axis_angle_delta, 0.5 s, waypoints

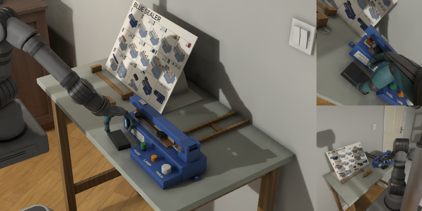R 347 -297 49, 5 0 -100, 99 -13 5, 54, tips 13 6 104, 18 72 106, 3 73 105. Base. Camera -274 -1526 1018, 45 71 -54, 85 -53 0

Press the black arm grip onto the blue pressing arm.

position: 0.0 0.0 -2.2; rotation: 0.47 -0.09 0.88 0.2; gripper: 5.4; thumb: 0.0 0.0 0.0; index: 0.0 0.0 0.0; middle: 0.0 0.0 0.0
base: 0.0 0.0 0.0
